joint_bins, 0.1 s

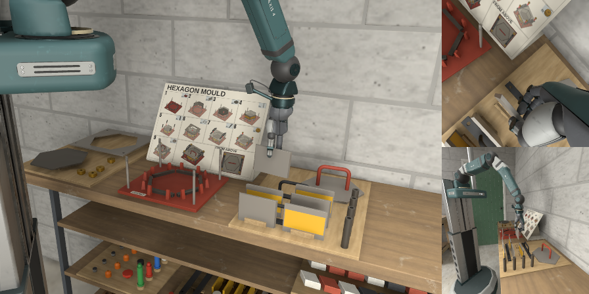R joints -13 68 81 31 -38, 556 108 170, -37 -47 -80, 50 63 -60, 0, tips 20 58 115, 23 71 98, 5 74 105. Torso joints 965. Base. Camera 96 -760 553, 32 88 -35, 94 -33 3

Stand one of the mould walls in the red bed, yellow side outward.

128 127 129 128 128 1 128 128 128 128 128 128 128 128 128 128 128 128 128
